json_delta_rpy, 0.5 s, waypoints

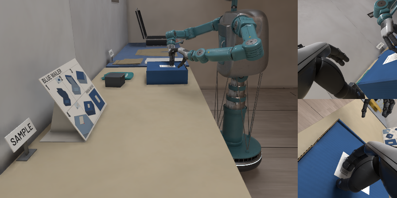R 484 -43 111, 0 -3 -100, 8 100 -2, 31, tips 15 24 125, 21 70 125, 4 71 125. L 477 219 185, 54 -50 -67, -50 45 -74, 80, tips 15 1 124, 21 -94 126, 4 -94 125. Base. Camera 570 1845 503, 5 -94 -34, -100 -4 -2

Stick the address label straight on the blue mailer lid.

{"right": {"position": {"x": 6.1, "y": -24.8, "z": -5.0}, "rotation": {"roll": -0.8, "pitch": 1.1, "yaw": 0.2}, "grip": 0.33, "thumb": {"thumb_x": -0.4, "thumb_y": -0.4, "thumb_z": -0.4}, "index": {"index_x": 0.0, "index_y": -1.0, "index_z": 0.0}, "middle": {"middle_x": 0.1, "middle_y": -0.1, "middle_z": 0.2}}, "left": {"position": {"x": 1.0, "y": -0.1, "z": -0.3}, "rotation": {"roll": -0.2, "pitch": 0.1, "yaw": 0.2}, "thumb": {"thumb_x": 0.1, "thumb_y": -0.7, "thumb_z": 0.0}, "index": {"index_x": -0.1, "index_y": -0.2, "index_z": 0.0}, "middle": {"middle_x": 0.1, "middle_y": -0.2, "middle_z": 0.0}}, "base": {"forward": 0.3, "left": 0.0, "turn_left": 0.0}}
